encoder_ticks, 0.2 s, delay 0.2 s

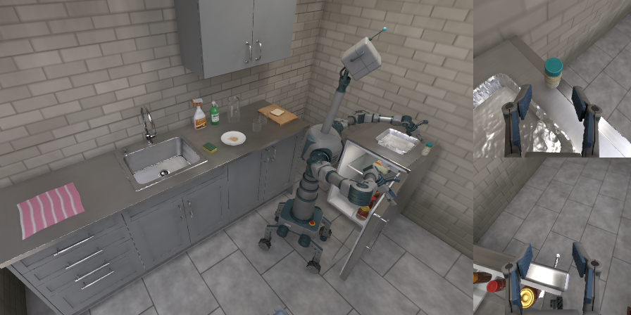R joints 119 45 -112 138 -134 78 100, 494 -142 232, 75 2 -66, 3 -100 1, 62. L joints 75 73 -58 80 -120 56 30, 638 616 244, 71 25 -65, 34 -94 1, 62. Torso joints 279. Base. Camera 184 -1456 1331, -38 69 -62, 88 48 0
3398,2557,773,3613,528,2934,3181,62,2902,2876,1387,2954,681,2682,2387,62,279,0,0,2048

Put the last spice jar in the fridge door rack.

3398,2556,773,3612,528,2934,3180,62,2901,2864,1386,2938,679,2678,2382,96,279,0,0,2048
